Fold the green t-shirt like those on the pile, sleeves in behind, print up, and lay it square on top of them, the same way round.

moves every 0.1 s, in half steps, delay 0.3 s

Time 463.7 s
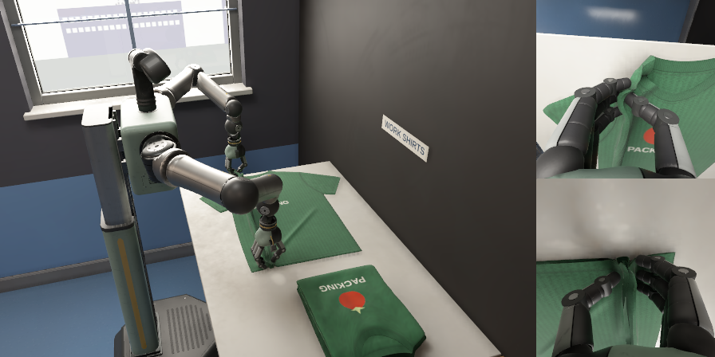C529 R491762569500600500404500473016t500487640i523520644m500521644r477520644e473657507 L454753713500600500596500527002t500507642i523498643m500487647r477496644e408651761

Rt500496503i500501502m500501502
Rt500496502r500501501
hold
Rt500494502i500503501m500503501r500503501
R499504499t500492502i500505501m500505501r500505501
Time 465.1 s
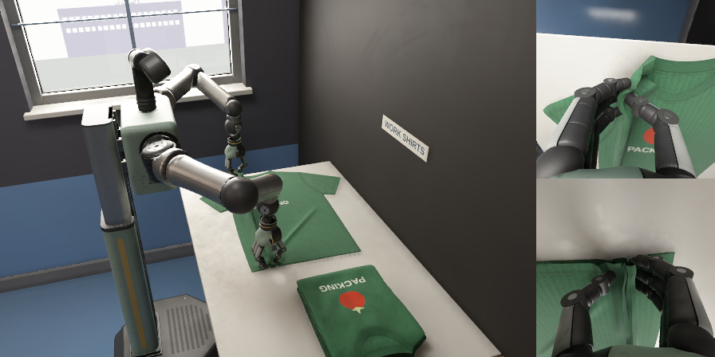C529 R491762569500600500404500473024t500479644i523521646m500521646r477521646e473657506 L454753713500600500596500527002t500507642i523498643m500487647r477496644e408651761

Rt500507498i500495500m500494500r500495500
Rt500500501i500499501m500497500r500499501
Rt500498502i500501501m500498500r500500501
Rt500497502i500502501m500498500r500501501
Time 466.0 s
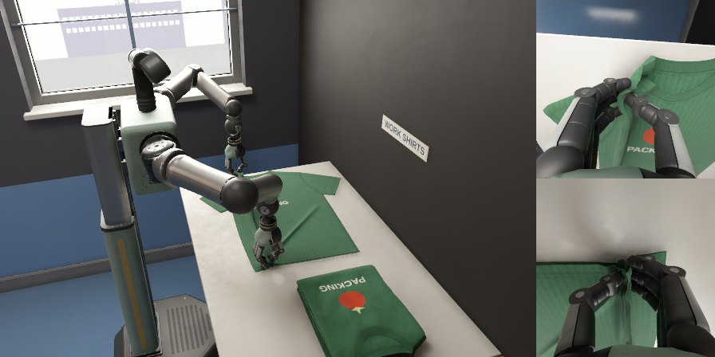C529 R491762569500600500404500473008t500489643i523512645m500514645r477513645e473657506 L454753713500600500596500527002t500507642i523498643m500487647r477496644e408651761

Rt500498501r500502501
Rt500498501
hold
Rt500502500i500501501m500499501r500500501
Rt500508497i500498499m500496499r500497499
Rt500513494i500495498m500493498r500494498
R499502499t500512495
Rt500515493i500493498m500492497r500492498
R499502499t500516492i500493498m500490497r500492498
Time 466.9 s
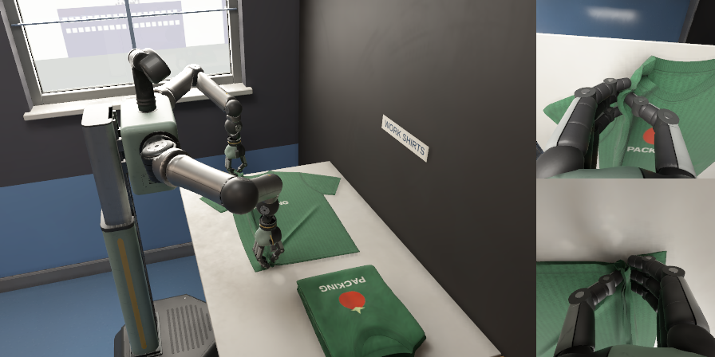C529 R491762569500600500404500473004t500490642i523511645m500512645r477512645e473657506 L454753713500600500596500527002t500507642i523498643m500487647r477496644e408651761

Ri500493498
Rt500516491m500488496r500493497
Rr500493497
hold
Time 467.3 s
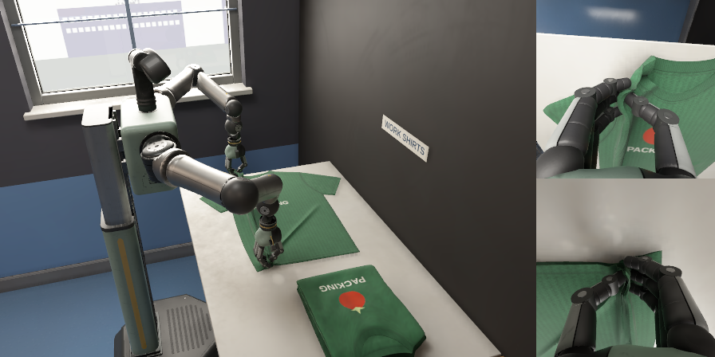C529 R491762569500600500404500473002t500493642i523506643m500513645r477508644e473657506 L454753713500600500596500527002t500507642i523498643m500487647r477496644e408651761

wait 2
R499500499 L500498500
R499494499 L503496500
R501484499i500496499 L506492500
R506476500t500516491 L507488502
R508470503m500487496 L508486503
R511468503t500516491r500494498 L511486503
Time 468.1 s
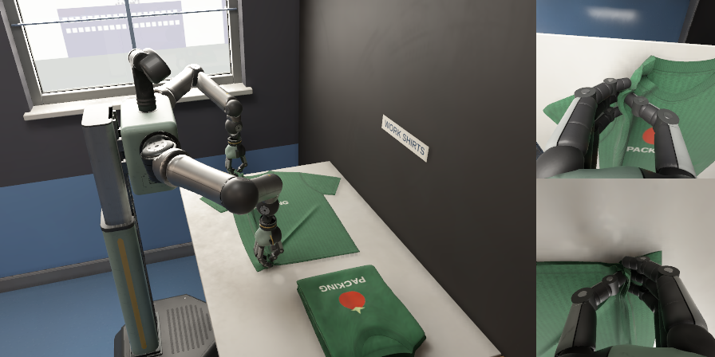C529 R491761569500600500404500473002t500493642i523504643m500513646r477507644e473656506 L455753714500600500596500527002t500507642i523498643m500487647r477496644e408651760

R514468503 L511486503
R517468503m500486495 L511488503
R521468505t500516491 L508488503
R524468507r500493497 L508486503
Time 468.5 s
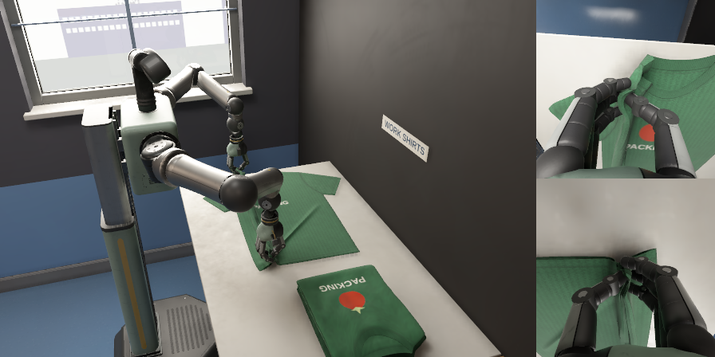C529 R494755570500600500404500473002t500494642i523502643m500514646r477507644e473654506 L457750714500600500596500527002t500507642i523498643m500487647r477496644e409649760

R524470507m500485495 L508486503
R525474506i500498499 L508488503
R518482504 L507492502
R510488502 L504494501
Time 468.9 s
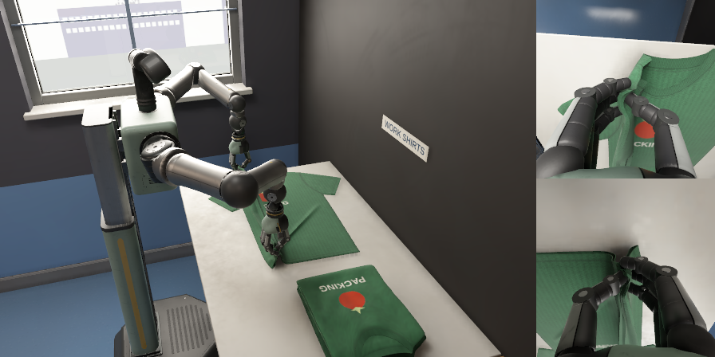C529 R499748571500600500404500473002t500494642i523502643m500514646r477506644e474651508 L460748715500600500596500527002t500507642i523498643m500487647r477496644e409648760

hold
R500496500
hold
hold
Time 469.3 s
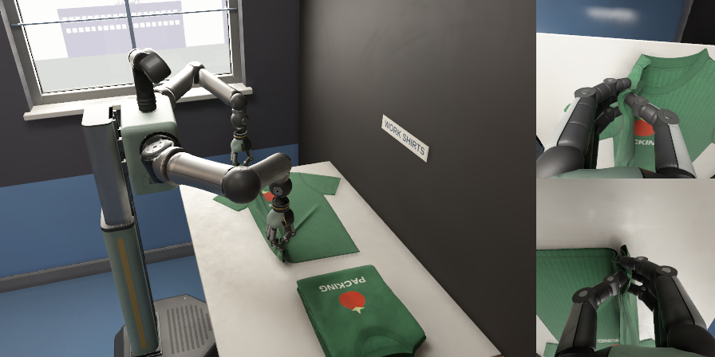C529 R503745572500600500404500473002t500494642i523502642m500514647r477506644e475650509 L461746715500600500596500527002t500507642i523498643m500487647r477496644e410648759

hold
hold
hold
hold
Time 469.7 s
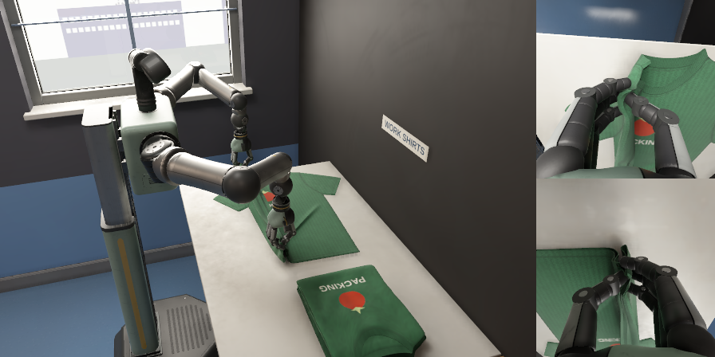C529 R503745572500600500404500473002t500494642i523502642m500514647r477506644e475650509 L461746715500600500596500527002t500507642i523498643m500487647r477496644e410648759

hold
R500496500 L500496500
R504494501 L504492501
R511488503 L510488502
R516482504 L516484504
R521476505e508480514 L521476507
R528472506e510470519 L527472507e514472489
R534466509e512464524 L532466507e517462483
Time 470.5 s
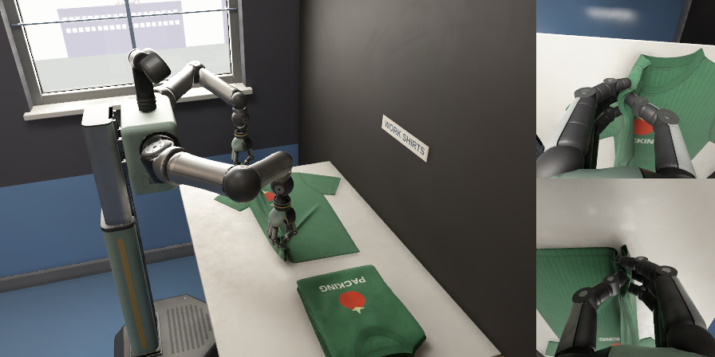C529 R505743572500600500404500473002t500494642i523502642m500514647r477506644e475649510 L463744716500600500596500527002t500507642i523498643m500487647r477496644e411647759

R538462510e512468524 L538460510e517466483
R539458509500502497500e514474526 L538460510e517474483
R539460509e511472526 L538462510
R539460509500500500500e512464533 L538460510
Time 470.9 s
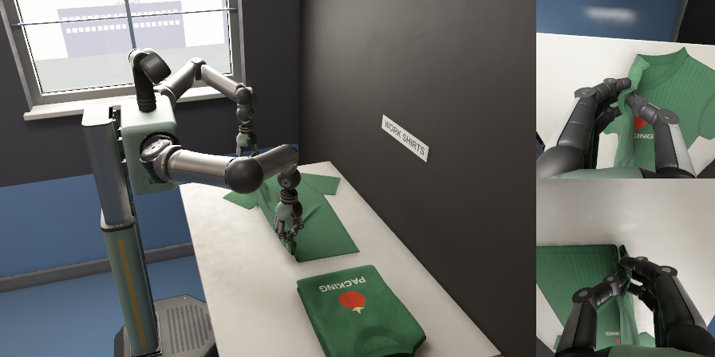C529 R511737574500600500404500473002t500494642i523502642m500514646r477506644e477642514 L470738718500600500596500527002t500507642i523498643m500487647r477496644e414640756

R539460509e512468533 L538462510e520474480
R539460509e512476533 L538462510e520466478
R538462510 L538460510e519466476
R538460510 L538460510
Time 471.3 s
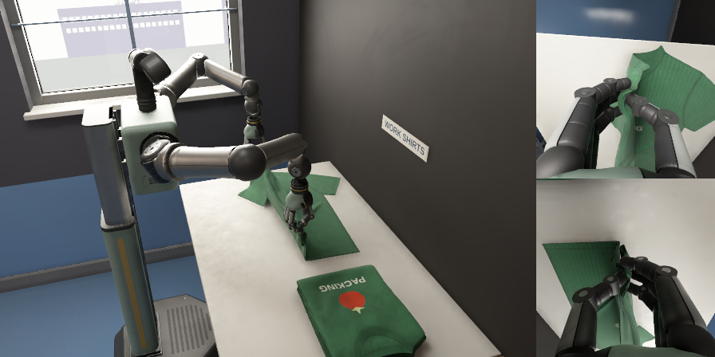C529 R520728576500600500404500473002t500494642i523502642m500514646r477506644e479635520 L479730720500600500596500527002t500507642i523498643m500487647r477496644e418635753

R538460510e511474537 L538462510
R539460509e508464543 L538462510499498499500e523476472
R539460509e509468544 L537460509e522468468
R537460509 L537460509e526472466
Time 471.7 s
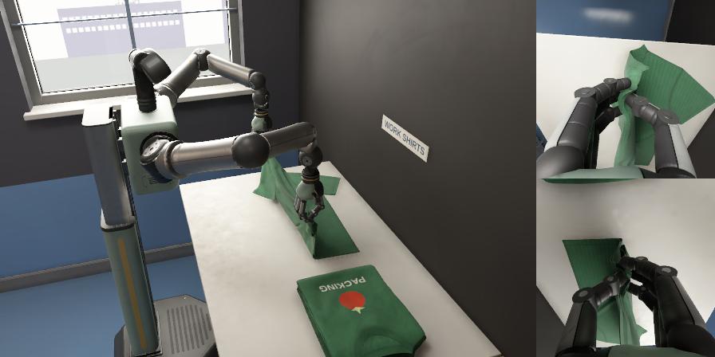C529 R529720579500600500404500473002t500494642i523502642m500514646r477506644e481630526 L488722723500600500596500527002t500507642i523498643m500487647r477496644e422629748

R537460509500500497500 L537462509
R535466508 L532466510
R531468509 L531468509
R523474506 L523474506
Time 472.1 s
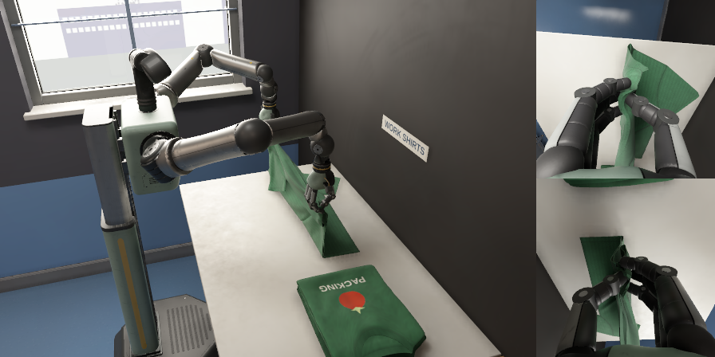C529 R538712581500600500404500473002t500494642i523502642m500514646r477506644e483624535 L496714725500600500596500527002t500507642i523498643m500487647r477496644e426623741

R517478503 L516480504
R510486502 L508486503
R504492501e503490523 L504492501
R500494500e503492520 L501494501
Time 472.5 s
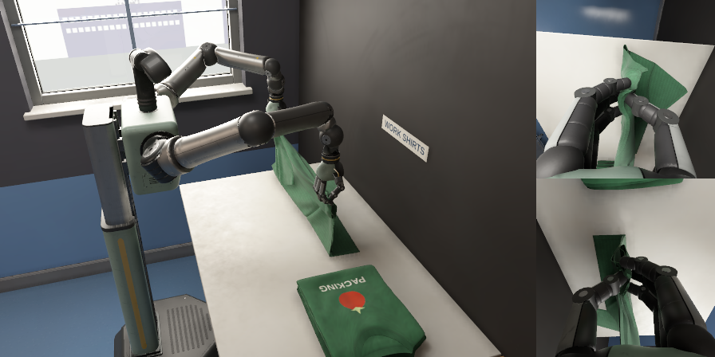C529 R545706583501600500404501473002t500494642i523502642m500514646r477506644e484622541 L503708727500600500596500527002t500507642i523498643m500487647r477496644e430621737

hold
L497498500
hold
hold
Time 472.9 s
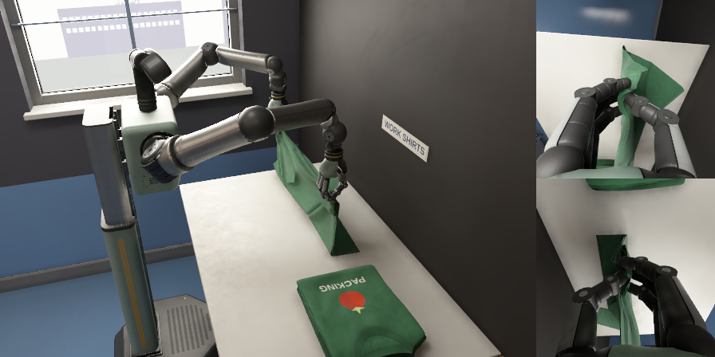C529 R546704583501600500404501473002t500494642i523502642m500514646r477506644e484621543 L504706728500600500596500527002t500507642i523498643m500487647r477496644e431621736

hold
hold
hold
hold
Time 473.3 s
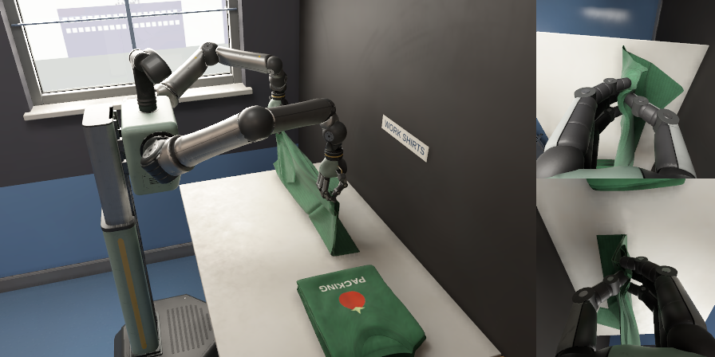C529 R546704583501600500404501473002t500494642i523502642m500514646r477506644e484621542 L504706728500600500596500527002t500507642i523498643m500487647r477496644e431621736

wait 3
R497500500
R496502499499500501500 L494502497
R492506497 L490506496
R483512497 L483512497501502499500
R476518495501500499500 L475518494
R468522493503500497500 L466522491500500497500
R463526491 L463526491500500497500
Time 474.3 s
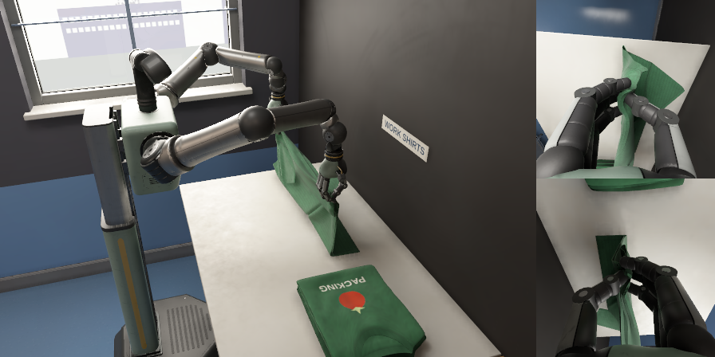C529 R545705583500600499404500473002t500494642i523502642m500514646r477506644e484621542 L503707727500600500596500527002t500507642i523498643m500487647r477496644e429621737

R462528490500500497500 L463528491500500497500
R463530491500500497500 L461530491500500497500
R465528492503500497500 L463530491500500497500
R463530491503500497500 L463532491501500496500
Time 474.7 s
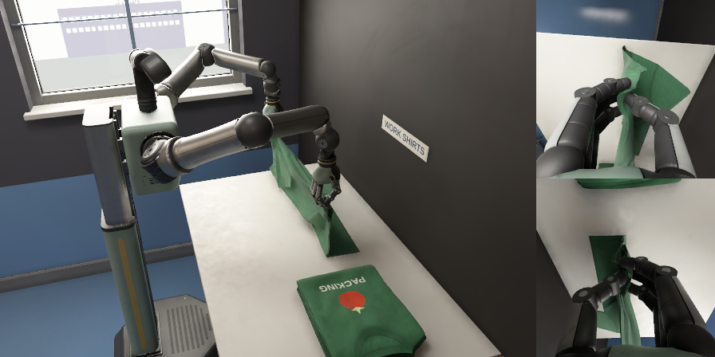C529 R539711582502600500404502473002t500494642i523502642m500514646r477506644e482624533 L497713725502600501596498527002t500507642i523498643m500487647r477496644e424624744

R465532490501500496500 L463532491e483510517
R465532490501500496500 L463530491500500497500
R466532491501500496500 L465530492500500497500
R466532491501500496500 L465532492501500496500
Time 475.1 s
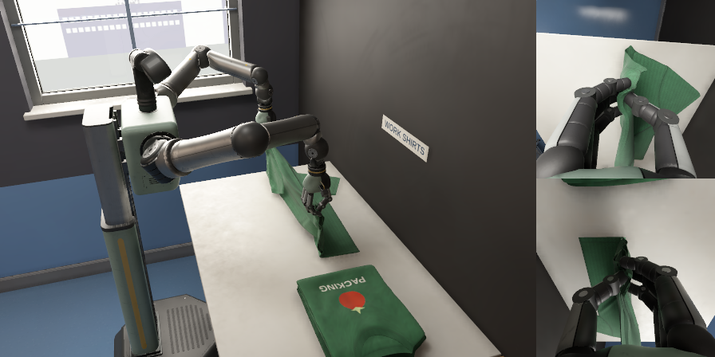C529 R532718580504600501404505473002t500494642i523502642m500514646r477506644e479628525 L489720723505600501596495527002t500507642i523498643m500487647r477496644e419627749

R466532491 L465532492
R466532491501500496500 L463532491500500497500
R466532491501500496500 L463534491500500497500
R466530491501500496500 L466532491501500496500
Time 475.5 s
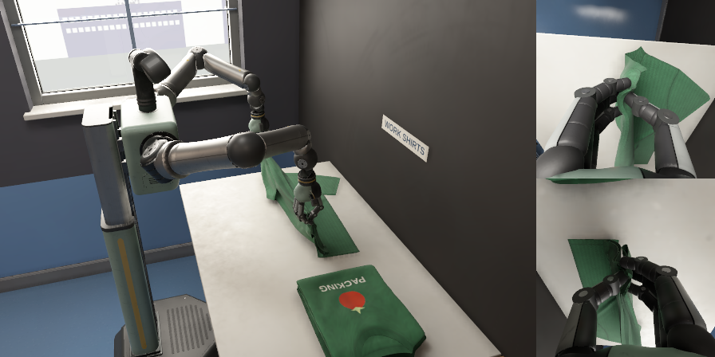C529 R525725578507600502404508473002t500494642i523502642m500514646r477506644e477632519 L482727721507600502596493527002t500507642i523498643m500487647r477496644e415631752

R470528493 L470526493
R475522494500500497500e499526487 L475522494
R482516496 L482516496
R489508497501500499500 L489508497501500499500
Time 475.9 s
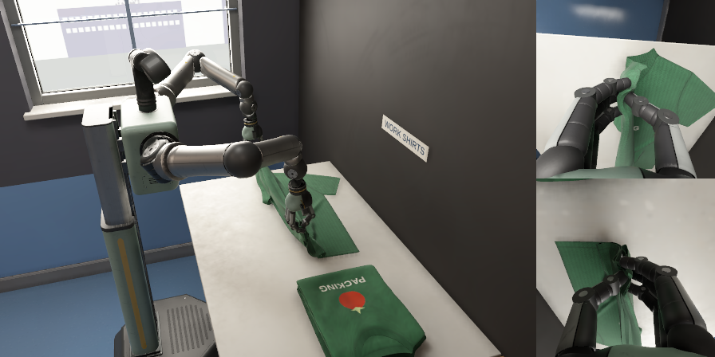C529 R518732576510599503404511473002t500494642i523502642m500514646r477506644e475636514 L475734719509600503596490527002t500507642i523498643m500487647r477496644e411635755

R493502498 L493502498
L494500500
hold
hold
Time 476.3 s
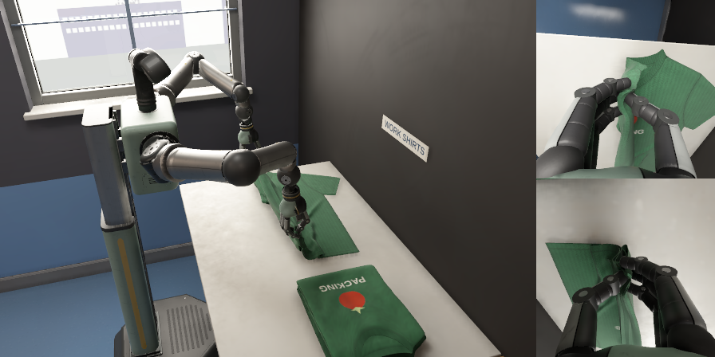C529 R515736575511599503404512473002t500494642i523502642m500514646r477506644e474639512 L472737718510599503596490527002t500507642i523498643m500487647r477496644e410636756

hold
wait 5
R496500499 L496500499499500499500
R494502497500500497500 L493502498
R487506496 L486508497
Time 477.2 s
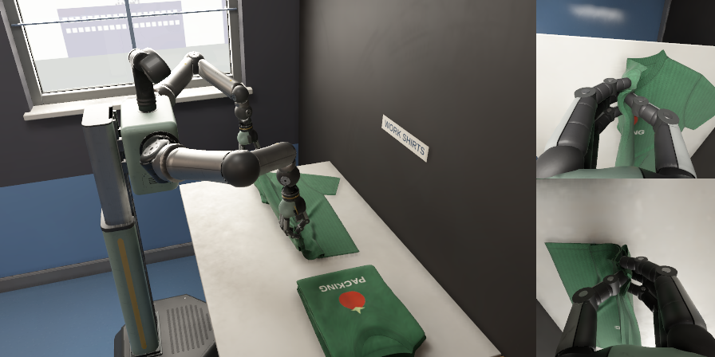C529 R515736575511599503404512473002t500494642i523502642m500514646r477506644e474639512 L472737719510599503596490527002t500507642i523498643m500487647r477496644e410636756

R482512496500500497500 L482512496500500497500
R475516494501500496500 L475516494e487526513
R470518493501500496500e490524481 L472518494501500496500e487528513
R470520493501500496500e490530481 L470520493501500496500
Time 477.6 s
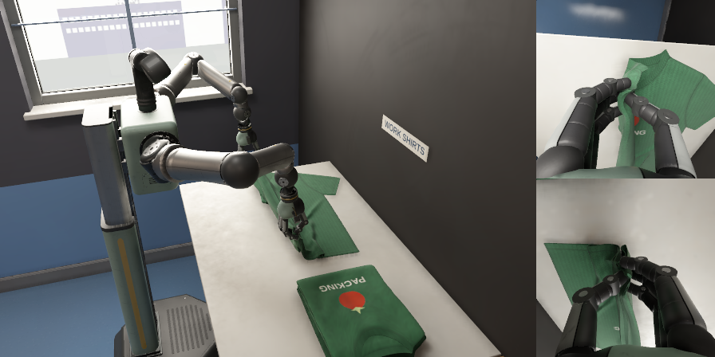C529 R513737574513599503405513473002t500494642i523502642m500514646r477506644e474640510 L470739718511599503596489527002t500507642i523498643m500487647r477496644e409637758

R470522493501500496500e489528480 L469520491501500496500
R469522491501500496500 L469522491
R470520493501500496500 L470520493500500497500e487526510
R470520493501500496500 L470522493501500496500e484534513
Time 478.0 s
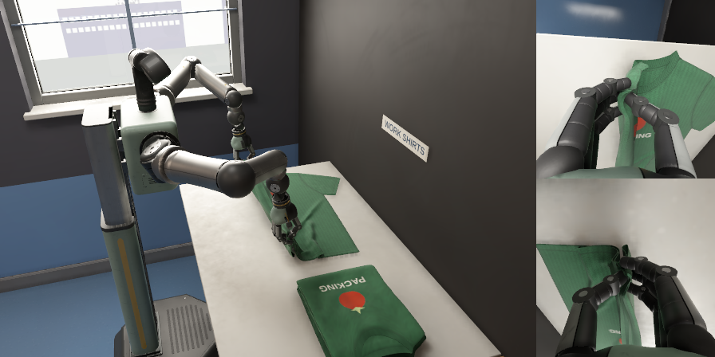C529 R507742573516599504405517473002t500494642i523502642m500514646r477506644e471646506 L464744716514599504595486527002t500507642i523498643m500487647r477496644e405642760

R469520494501500496500 L469522494501500496500
R470522493502500493500e485530481 L470522493501500496500
R473524493e486530483 L472522491500500494500
R473524490501500496500 L472524491e483528508
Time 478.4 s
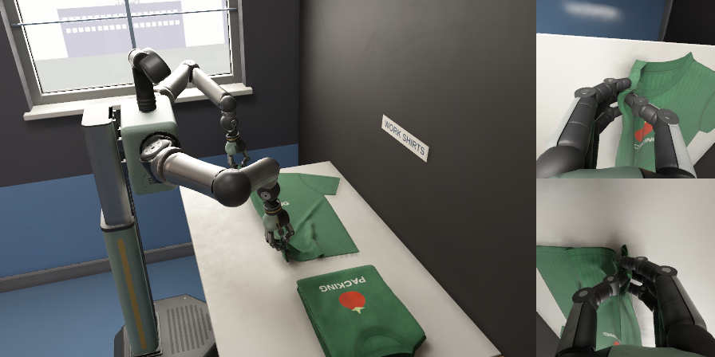C529 R501747571519598505406520474002t500494642i523501642m500514646r477506644e468649502 L457749715516599504595483527002t500507642i523498643m500487647r477496644e402648762

R473524493503500494500 L473526493501500496500e486536508
R473524495502500493500e486528486 L475526494501500496500
R473524493500500494500 L472526494501500496500
R472524491501500496500 L470524493501500496500
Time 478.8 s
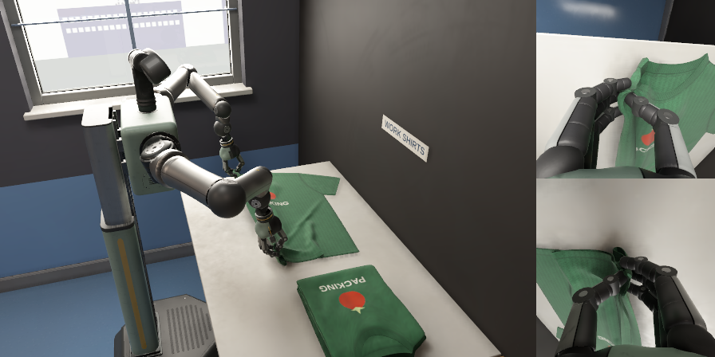C529 R496752569523597507407524474002t500494642i523501642m500514646r477506644e464655498 L452754713519598505594480527002t500507642i523499643m500487647r477496644e399653764

R473518493503500494500 L473518493500500494500
R472514494502500493500 L473514493e479522504
R476508495 L477510494500500497500e483522505
R482506496500500497500e486516491 L483506497
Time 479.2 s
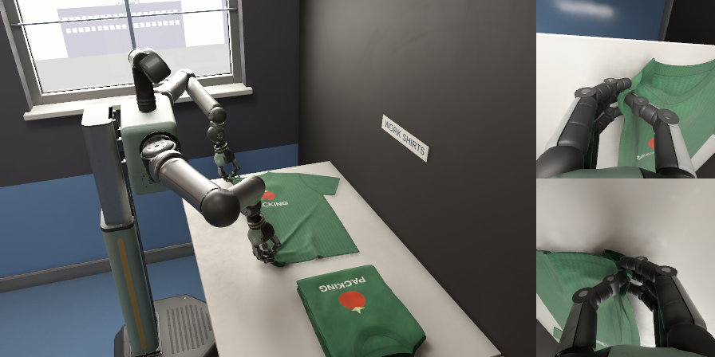C529 R491758568527596508408528474002t500494642i523501642m500514646r477506644e460660495 L446759711522597506594477526002t500507642i523499643m500487647r477496644e396658765

R492504497 L490504498
R494502497 L494502497
R499498499501500499500
hold
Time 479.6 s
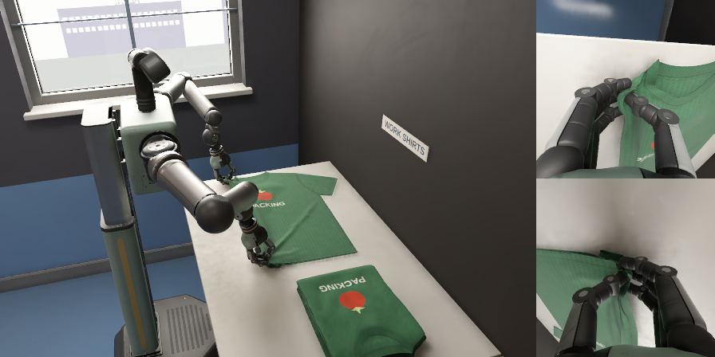C529 R487759567529595508408530474002t500494642i523501642m500514646r477506644e457663493 L443761711523597506593476526002t500507642i523499643m500487647r477496644e393661765

hold
hold
hold
hold
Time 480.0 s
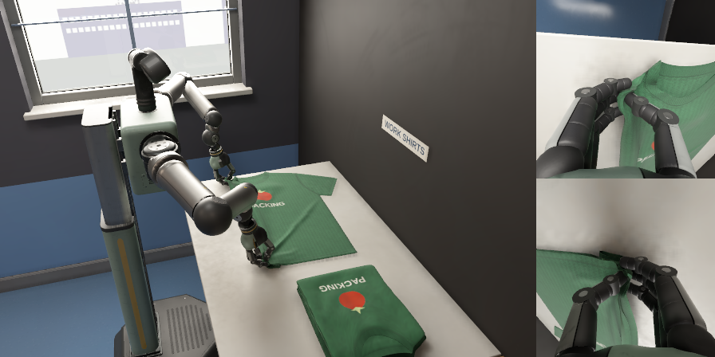C529 R487759567530595508408531474002t500494642i523501642m500514646r477506644e457663492 L443761710523597506593476526002t500507642i523499643m500487647r477496644e393661765

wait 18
R497498500499500501500t500515492m500486495r500495498 L497498500501500501500t500484491i500502499m500515494
R496498499499500504500t500508497i500503502m500490497r500499500 L496498501t500491496i500498501m500510496r500501499
R494498500499500504500t500494501i500511503m500499499r500507502 L494498500500502503500t500504501i500489503m500501499r500492502
R490498498499500504500t500492503i500511504m500499500r500507502 L490498498499500504500t500507503i500490504
R490498498t500487503i500514503m500503500r500510502 L490498498499500504500t500511503i500487503m500497500r500489502
R490498498500500503500t500491502i500506501m500501500r500504501 L489498497499500504500i500494502m500499500r500494502
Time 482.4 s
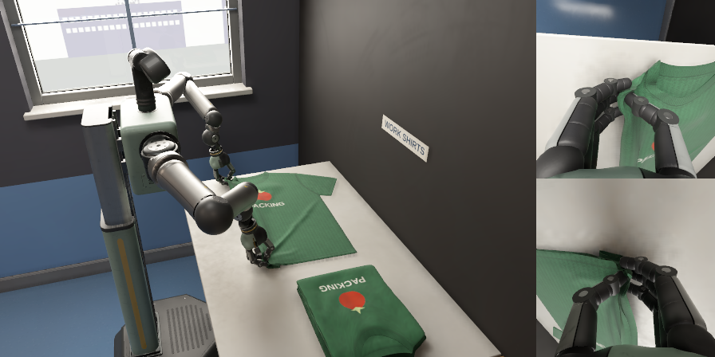C529 R487759567528596508408529474002t500494642i523503643m500514647r477507645e458662493 L442761710522597506594477526002t500507642i523498643m500487647r477496644e394661765

R489498497499500504500t500492501i500506501m500504500r500505501 L490498498499500504500t500508501i500494500m500496500r500494501
R490498496499500504500t500498500i500501500m500501500r500501500 L492498497500500503500t500502500i500499500m500499500r500499500
R492498497499500504500t500496500i500504500m500504500r500504500 L492498497500500503500t500503500i500496500m500496500r500497500
R490498498499500504500t500499500i500501500m500502500r500502500 L489498497500500506500t500501500i500499500m500498500r500499500
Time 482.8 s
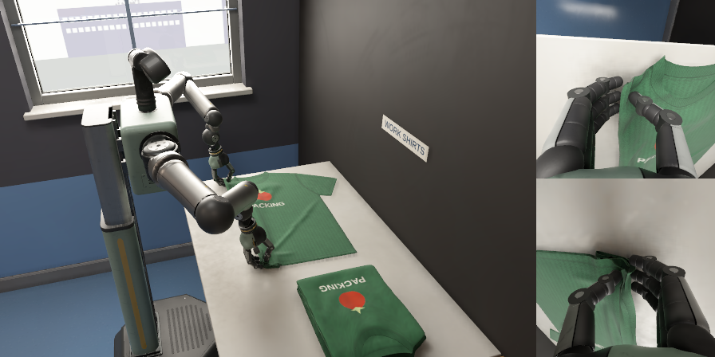C529 R485759567525596507407526474014t500483645i523515646m500515646r477515647e458662493 L440761710519598505595480526012t500516645i523486647m500486647r477485647e394660765

R490498498500500503500t500496500i500505500m500505500r500505500 L490498498t500504500i500496500m500495500r500496500
R490498498500500503500t500499500i500501500m500502500r500502500 L490498498499500504500t500501500i500499500m500499500r500499500
R489498497499500504500t500496500i500505500m500504500r500504500 L490498498499500504500t500504500i500496500m500496500r500496500
R489498497499500504500t500499500i500501500m500501500r500501500 L490498498499500504500t500501500i500499500m500499500r500499500
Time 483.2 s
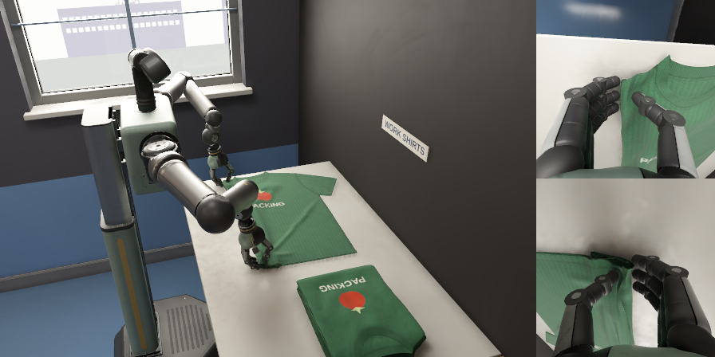C529 R483759566522597506406523474020t500480645i523518647m500518646r477518647e458662494 L439761709516599505595483526018t500519645i523483647m500483647r477483647e395660765

R490498498499500504500t500495500i500504500m500504500r500504500 L492498497t500504500i500496500m500496500r500496500
R492498497499500504500t500499500i500501500m500501500r500501500 L492498497500500503500t500501500i500499500m500499500r500499500
R492498497499500504500t500495500i500504500m500504500r500504500 L489498497499500504500t500504500i500496500m500496500r500496500
R492498497t500499500i500501500m500501500r500501500 L490498498499500504500t500501500i500499500m500499500r500499500
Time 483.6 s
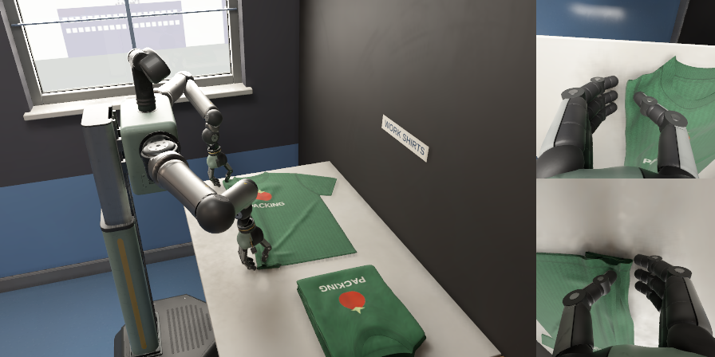C529 R481759565520598505406520474026t500478645i523521647m500521646r477521647e459662494 L437761709513599504596486526023t500521645i523480647m500480647r477480647e395660765

R493492498500500503500t500496500i500504500m500504500r500504500 L493492498500500503500t500504500i500496500m500496500r500496500
R496484499499500504500t500493500i500507500m500507500r500507500 L497484500500500503500t500507500i500494500m500494500r500494500
R500472500498500507500t500490500i500510500m500510500r500510500 L500472500499500504500t500510500i500491500m500491500r500491500
R501464501498500507500t500488500i500511500m500511500r500512500 L500464500499500504500t500512500i500489500m500489500r500489500
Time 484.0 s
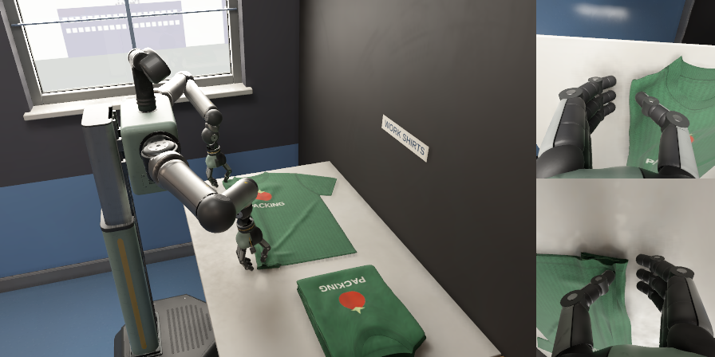C529 R479759565517598504405518473032t500474645i523524647m500524647r477524647e459662494 L435760708510599503596489526029t500524645i523478647m500478647r477478647e395660765

R503462503498500507500i500509500m500509500 L501460501499500504500t500511500i500489500m500489500r500489500
R506464503497500508500 L506462503500500506500
R508466503497500508500 L508466503
R511468503497500508500i500501500 L511470503499500504500
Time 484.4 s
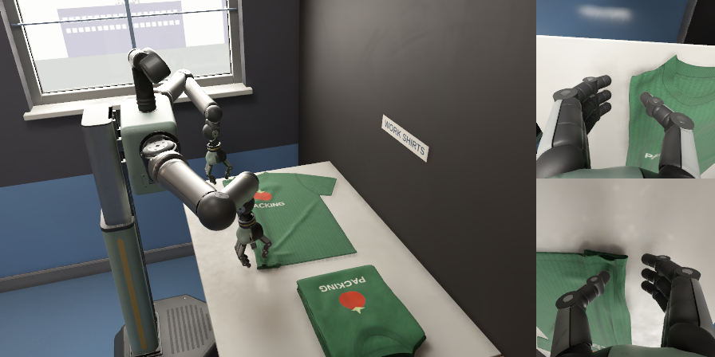C529 R480753565512599503405513473051t500465645i523534647m500534647r477534647e460659494 L435754708508600502596492526048t500533645i523468647m500468647r477468647e394656765

R510476502498500507500 L508476503
R507484502 L507484502500500503500
R501492501499500501500
hold
